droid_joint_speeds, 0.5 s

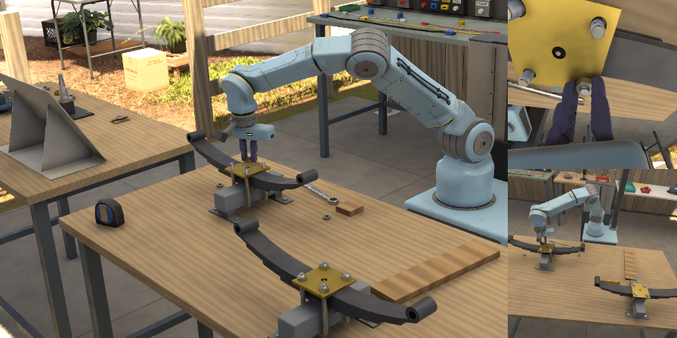R joints 9 44 -49 81 10 83 71, 525 -343 125, 0 0 -100, 41 -91 0, 16. Torso joints 473. Camera 1645 1115 824, -57 -73 -37, -77 64 -7

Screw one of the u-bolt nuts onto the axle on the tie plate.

[-0.25, 0.27, -0.64, 0.06, 0.36, 0.33, 1.59, 0.91, 0.000]
